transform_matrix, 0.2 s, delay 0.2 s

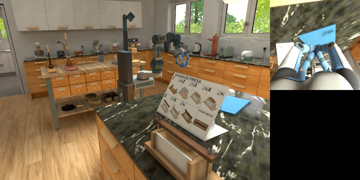R 158 -552 242, -2 -49 -87, 63 -68 37, 13, tips 0 -15 157, 16 0 157, 0 17 157, -16 0 157. Base. Camera -956 -1737 553, 44 84 -32, 88 -47 -3
matrix: 0.773 0.635 -0.016 0.158 0.545 -0.677 -0.494 -0.552 -0.325 0.373 -0.869 0.242; gripper: 0.013; thumb: 0.000 -0.015 0.157; index: 0.016 0.000 0.157; middle: 0.000 0.017 0.157; ring: -0.016 0.000 0.157
base: 0.000 0.000 0.000

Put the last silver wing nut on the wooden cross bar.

matrix: 0.773 0.634 -0.015 0.157 0.545 -0.677 -0.494 -0.552 -0.323 0.374 -0.869 0.243; gripper: 0.000; thumb: 0.000 -0.006 0.153; index: 0.000 0.001 0.148; middle: 0.001 -0.001 0.147; ring: 0.001 0.001 0.148
base: -0.054 -0.001 0.028
